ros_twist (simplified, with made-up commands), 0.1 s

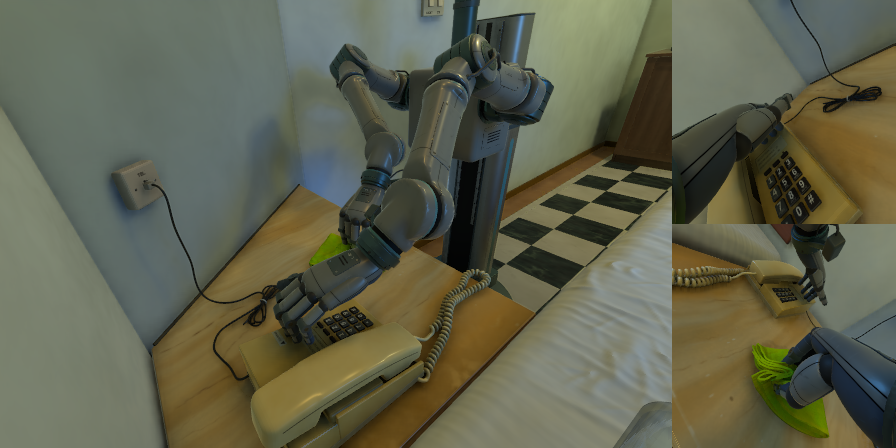R 558 187 27, 13 1 -99, 90 43 12, 6, tips 11 35 122, 21 56 121, 3 55 126, -12 48 120, -27 63 108. L 754 324 54, 25 -8 -96, -94 21 -26, 0, tips 65 -96 80, 23 -88 110, 5 -93 116, -14 -87 111, -33 -77 96. Camera 882 629 404, -44 -75 -49, -83 55 -9

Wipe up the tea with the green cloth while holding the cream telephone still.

right_twist: {linear: {x: 0.127, y: -0.055, z: -0.008}, angular: {x: 0.00, y: 0.00, z: 0.00}}
right_gripper: {position: 0.001}
right_thumb: {thumb_x: 0.000, thumb_y: 0.000, thumb_z: 0.000}
right_index: {index_x: 0.000, index_y: 0.000, index_z: 0.000}
right_middle: {middle_x: 0.000, middle_y: 0.000, middle_z: 0.000}
right_ring: {ring_x: 0.000, ring_y: 0.000, ring_z: 0.000}
right_little: {little_x: 0.000, little_y: 0.000, little_z: 0.000}
left_twist: {linear: {x: 0.000, y: 0.000, z: 0.000}, angular: {x: 0.00, y: 0.00, z: 0.00}}
left_gripper: {position: 0.000}
left_thumb: {thumb_x: 0.000, thumb_y: 0.000, thumb_z: 0.000}
left_index: {index_x: 0.000, index_y: 0.000, index_z: 0.000}
left_middle: {middle_x: 0.000, middle_y: 0.000, middle_z: 0.000}
left_ring: {ring_x: 0.000, ring_y: 0.000, ring_z: 0.000}
left_little: {little_x: 0.000, little_y: 0.000, little_z: 0.000}
